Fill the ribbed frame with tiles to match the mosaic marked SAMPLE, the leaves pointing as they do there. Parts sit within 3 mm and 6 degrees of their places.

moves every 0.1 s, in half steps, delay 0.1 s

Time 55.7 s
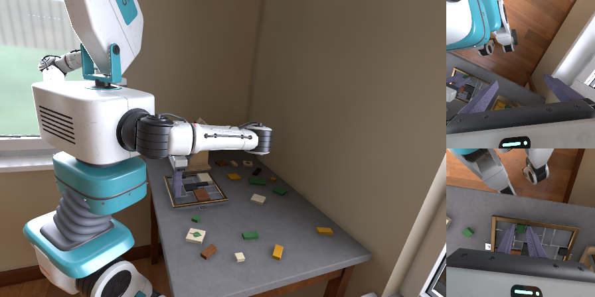C521 R464630465500600500464500593032e531555432 L388570507500600500416500554128e319526525

R526470497
R548482492500502500500
R577492484500504500500
R601498475
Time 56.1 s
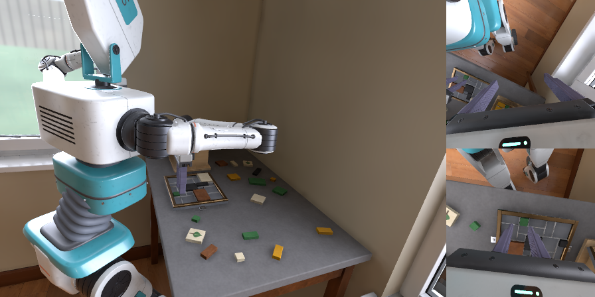C521 R470625464500600500465500594042e534552425 L388571507500600500416500554128e319526525

R608500464499504498500
R607500459499504498500
R603500451499504498500e500488377
R600500442
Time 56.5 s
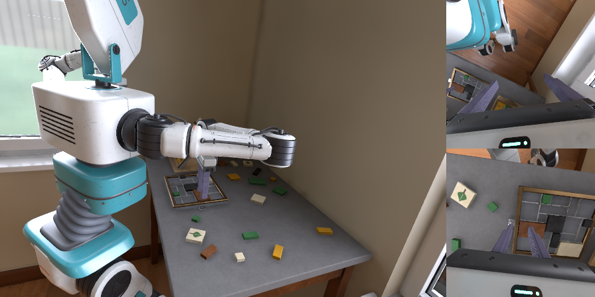C521 R493624457500600500467500595042e539551398 L388571507500600500416500554128e319526525

R596500435499504498500
R590500428
R583500422498504499500
R577500415
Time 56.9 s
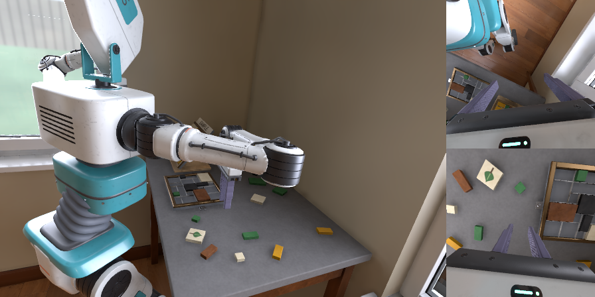C521 R512624445500600501470499595042e534549370 L388571507500600500416500554128e319526525

R572500410499504498500
R564502411499504498500
R548508428
R529514450
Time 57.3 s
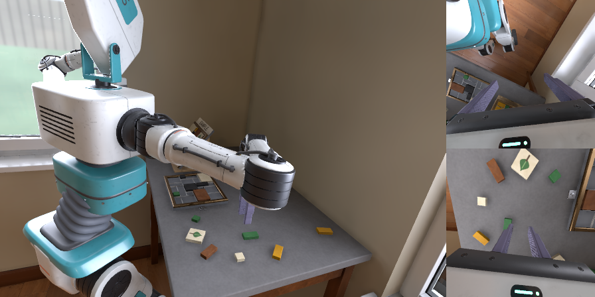C521 R530624423500600501473499596042e521548349 L388570507500600500416500554128e319526525

R515516473e485504484
R506514492500502500500
R502508499
hold
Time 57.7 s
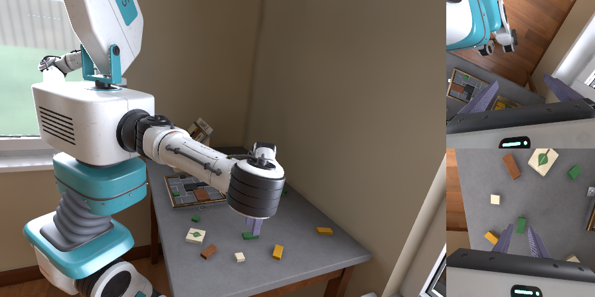C521 R534627416500600501473500596042e517548344 L388571507500600500416500554128e319526525

hold
R498512501498502501500
R498524501
R500526500500502500500
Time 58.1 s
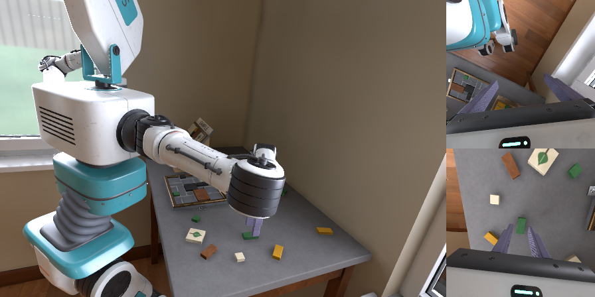C521 R534629416500600500474500597042e517548344 L388570507500600500416500554128e319526525

R500518500
R500510500
hold
hold
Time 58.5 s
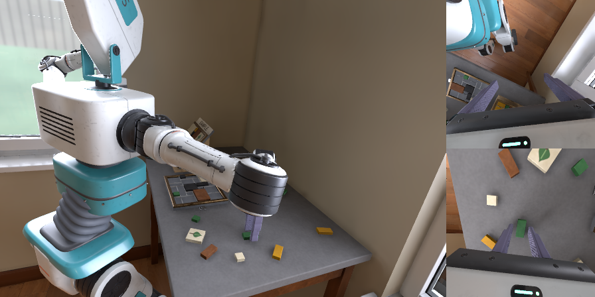C521 R534633416500600500475500597042e518548345 L388570507500600500416500554128e319526525

R500498500499500498472
R500500500
R500500500500500500500
hold
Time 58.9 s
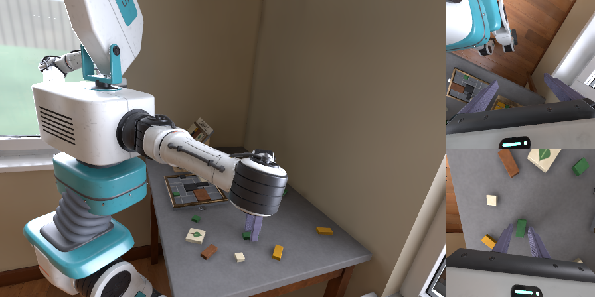C521 R534633416501600500475500597042e518548345 L388571507500600500416500554128e319526525

hold
hold
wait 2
R497484505
R495466510
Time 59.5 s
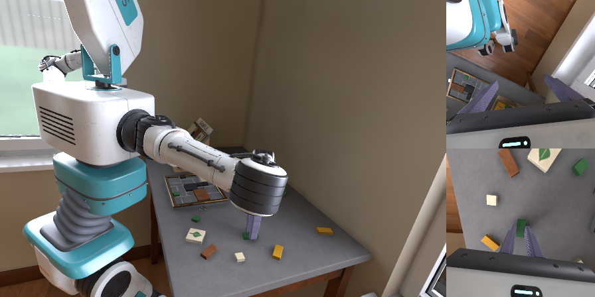C521 R534633416500600500475500597023e518548345 L388571507500600500416500554128e319526525

R484460523
R471464542500498500500
R456470569
R439476593501496502500
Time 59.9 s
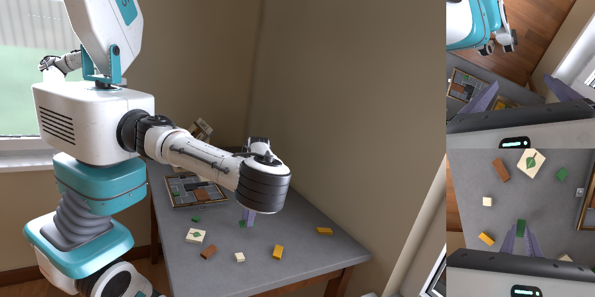C521 R529624423501600500475500597023e521548348 L388570507500600500416500554128e319526525

R433488601e565500608
R431498601500496500500e558494621 Le498494499
R432500603502496499500
R434500602502496501500
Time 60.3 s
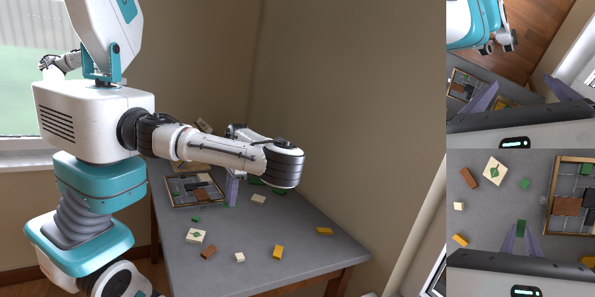C521 R516622443501600499472501596023e534549371 L389570507500600500416500554128e319525525

R431500601501496502500
R430500602501496502500
R430500602502496501500e494496631
R432500603502496501500
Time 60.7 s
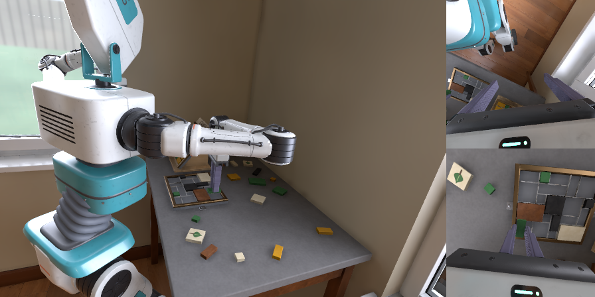C521 R499622468500600499469501595023e539549402 L388570507500600500416500554128e319525525

R434500602502496499500
R431500601502496499500
R431500601502494501500
R435502598
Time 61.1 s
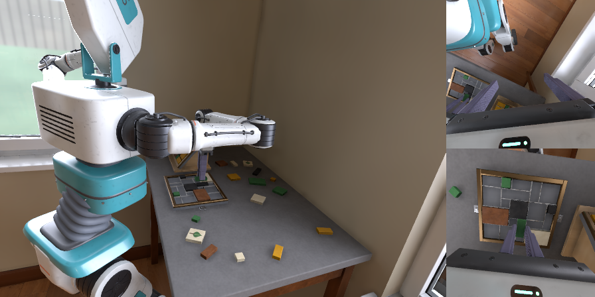C521 R484622491501600499466502594023e532549430 L388570507500600500416500554128e319525525

R450508577
R468514553502498499500
R485514527
R495512510502498501500
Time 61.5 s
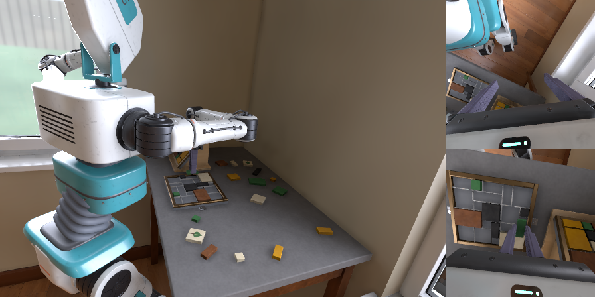C521 R474624506500600499465501593023e521551448 L388571507500600500416500554128e319525525

hold
R502504499
hold
R500502500
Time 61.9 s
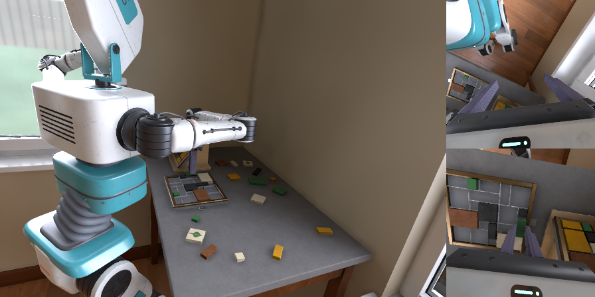C521 R474626506500600500464500593023e520552448 L388571507500600500416500554128e319526525

hold
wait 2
R500508500
R500516500
R500520500
